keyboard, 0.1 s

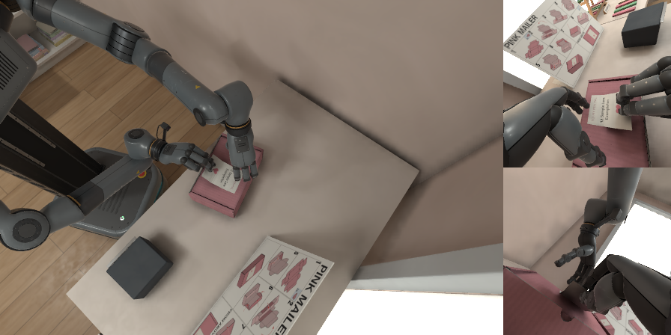R -115 774 325, 79 53 -31, 50 -85 -19, 0, tips 17 40 122, 24 52 124, 6 52 124, -14 43 56. L -34 762 335, -6 98 21, -27 -22 94, 83, tips 17 3 124, 28 -96 125, 6 -96 125, -17 -96 121. Base. Camera 878, 1 92 38, 100 -1 0

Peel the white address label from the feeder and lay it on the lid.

R> d2 s1
